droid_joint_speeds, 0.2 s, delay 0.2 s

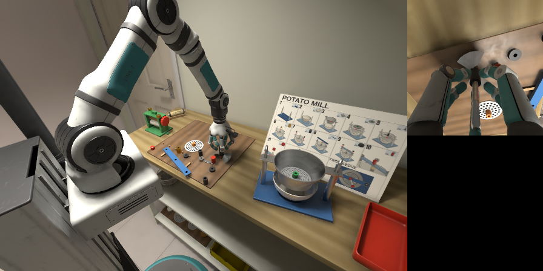R joints -13 41 108 0 31 -114, 550 117 1083, 0 0 -100, -60 80 0, 36, tips 0 -26 146, 25 -8 146, 15 21 147, -15 21 146, -24 -8 147. Torso joints 956. Base. Camera 96 -456 1650, 44 70 -56, 81 -58 -10

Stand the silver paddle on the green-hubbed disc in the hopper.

[0.00, 0.01, -0.01, 0.00, 0.00, 0.00, 0.77, 0.000, 0.000, 0.000, 0.000, 0.000, 0.000, -0.004, -0.007, 0.000, 0.000, 0.000, 0.000, 0.000, 0.000, 0.000, 0.000, 0.000, 0.000, 0.00]
